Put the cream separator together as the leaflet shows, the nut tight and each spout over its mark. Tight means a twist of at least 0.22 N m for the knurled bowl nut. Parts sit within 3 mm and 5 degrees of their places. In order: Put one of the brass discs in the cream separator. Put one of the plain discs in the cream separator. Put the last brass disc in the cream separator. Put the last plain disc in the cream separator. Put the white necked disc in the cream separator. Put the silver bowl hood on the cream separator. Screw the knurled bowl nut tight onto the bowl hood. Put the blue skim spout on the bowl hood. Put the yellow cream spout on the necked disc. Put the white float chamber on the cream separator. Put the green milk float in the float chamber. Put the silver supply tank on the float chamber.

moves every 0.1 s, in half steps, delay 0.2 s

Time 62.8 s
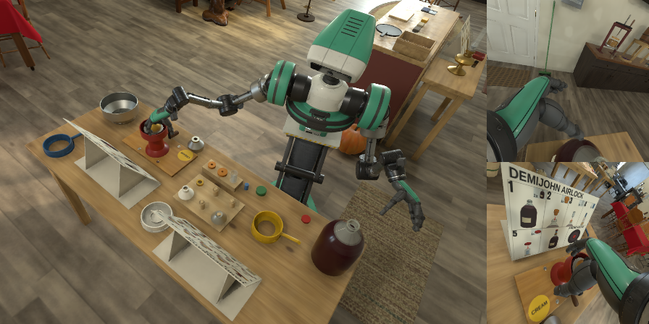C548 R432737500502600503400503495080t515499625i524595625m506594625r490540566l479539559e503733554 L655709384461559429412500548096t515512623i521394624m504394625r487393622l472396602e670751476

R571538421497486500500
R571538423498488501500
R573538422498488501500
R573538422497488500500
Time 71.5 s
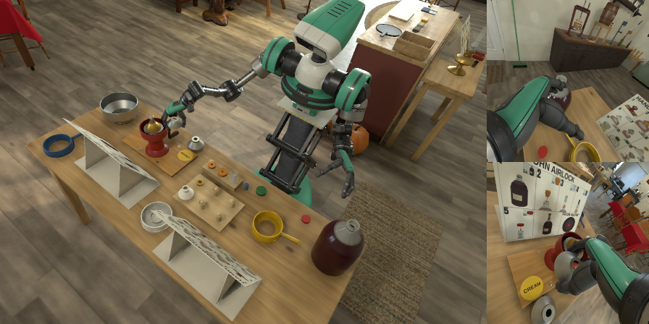C548 R443740520499600501400499496058t515508624i524584625m506580625r490541562l478539556e505733587 L602709419441559445432500573096t515512623i521394624m504394625r487393622l472396602e646751502

hold
hold
hold
hold
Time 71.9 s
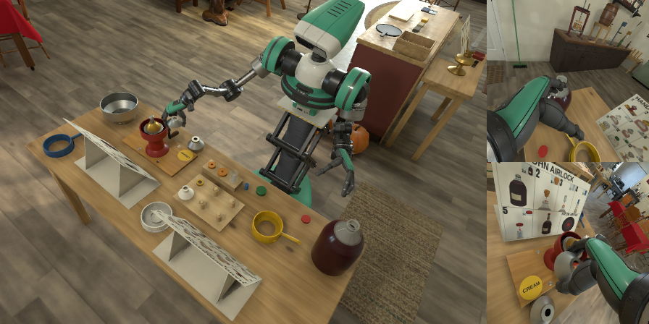C548 R443740521499600500400499496058t515508624i524584625m506580625r490541562l478539556e505732587 L602709420441559445432500573096t515512623i521394624m504394625r487393622l472396602e646751502

R495476503
R489452508500502500500
R473428514
R456424521500504500500
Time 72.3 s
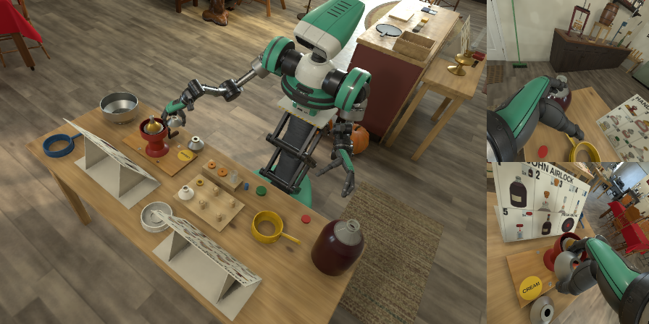C548 R442737521499600500400499496058t515508624i524584625m506580625r490541562l478539556e505732587 L602709420441559445432500573096t515512623i521394624m504394625r487393622l472396602e646751502

R432444533500508500500
R414476541499510498500
R407502545499510498500
R414516541498508501500
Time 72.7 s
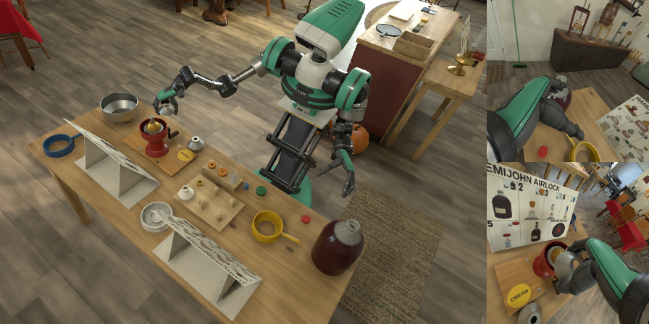C548 R432725526500600501400500500058t515508624i524584625m506580625r490541562l478539556e500724584 L602709420441559445432500573096t515512623i521394624m504394625r487393622l472396602e646751502

R436528530498508501500
R462534519
R484524509
hold
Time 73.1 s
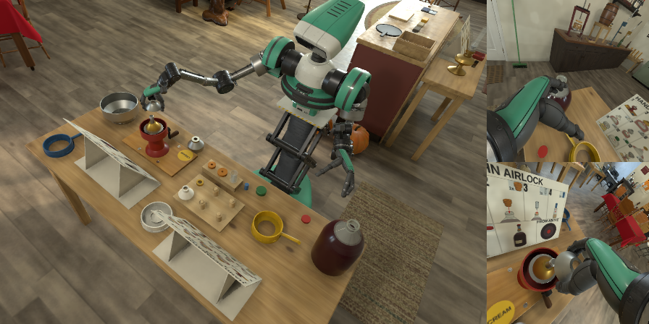C548 R416728534501600500400501506058t515509624i524584625m506580625r490541562l478539556e496718585 L602709420441559445432500573096t515512623i521394624m504394625r487393622l472396602e646751502

hold
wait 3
R500500500
hold
hold
